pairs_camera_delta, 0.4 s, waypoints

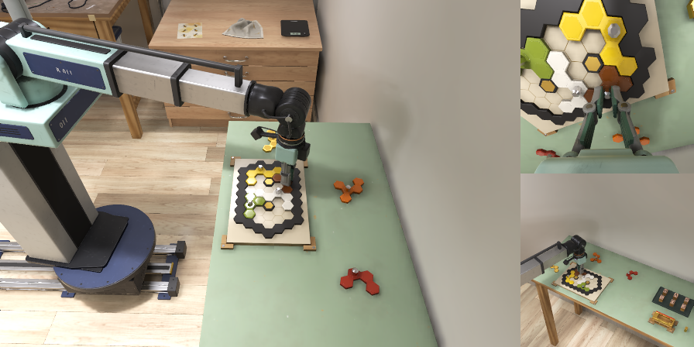R 74 11 980, -1 70 72, 42 -65 64, 13. Base. Camera 1606, 0 -70 -72

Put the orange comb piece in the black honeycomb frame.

position x=+0 y=+1 z=+1 rotation rx=+0.1 ry=-0.1 rz=+0.1 grip=+19 | base forward=+0 left=+0 turn_left=+0.0
